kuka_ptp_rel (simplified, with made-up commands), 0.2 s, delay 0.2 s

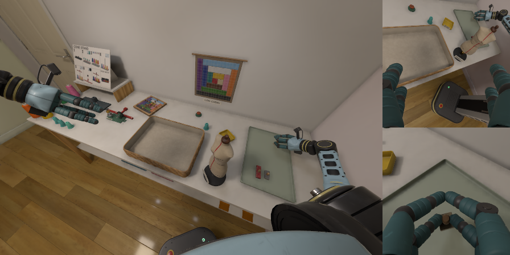R joints -9 42 39 57 89 -57 16, 416 -658 95, 79 7 -61, 8 -100 0, 0, tips 19 -7 130, 19 5 131, -19 12 131, -19 -13 131. L joints 74 51 -49 84 -64 90 -109, 523 174 435, 2 -74 -68, -82 -40 41, 112, tips 19 66 131, 19 -66 131, -19 -66 131, -19 66 131. Torso joints 778. Base. Camera 129 -26 698, 65 -21 -73, -31 -95 0

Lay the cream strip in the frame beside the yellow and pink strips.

R: PTP_REL {A1 -5.94, A2 0.38, A3 5.34, A4 9.81, A5 -2.42, A6 -1.30, A7 10.25}
L: PTP_REL {A1 0.02, A2 -0.06, A3 -0.02, A4 -0.08, A5 -0.02, A6 0.02, A7 -0.02}
